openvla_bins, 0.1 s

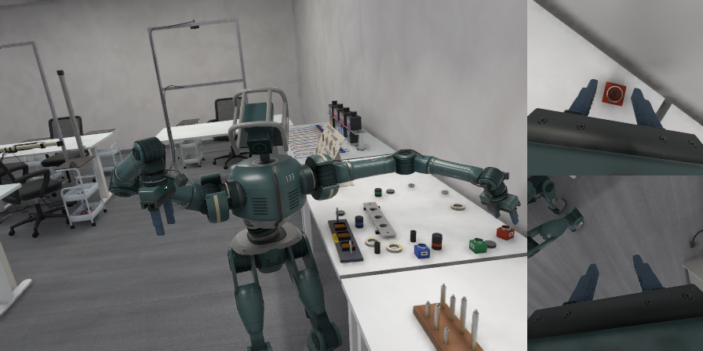R -263 133 1014, 12 94 32, -19 34 -92, 56. L 870 151 1357, 55 68 48, 45 24 -86, 55. Base. Camera 747, -11 -94 -32

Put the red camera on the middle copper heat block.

128 128 128 128 128 128 129 129 136 129 128 130 129 128 128 128 128
